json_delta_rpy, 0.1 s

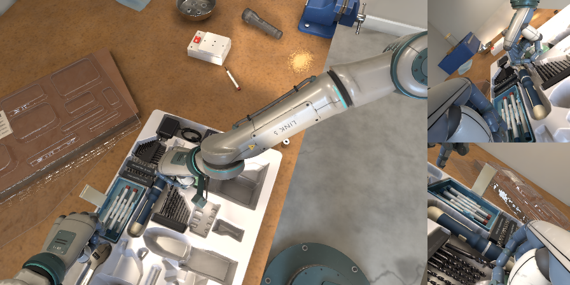R 650 40 70, 1 15 -99, 99 16 4, 0, tips 18 39 104, 20 54 103, 7 33 70, -8 29 63, -17 31 57. L 702 222 121, 7 -16 -99, -35 92 -17, 0, tips 22 -45 80, 18 -50 119, 6 -36 86, -9 -32 78, -20 -32 71. Camera 440 162 738, 25 -36 -90, -84 -54 -2

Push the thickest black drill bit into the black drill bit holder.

{"right": {"position": {"x": 0.5, "y": 0.2, "z": 0.4}, "rotation": {"roll": 0.0, "pitch": 0.1, "yaw": -0.9}}}
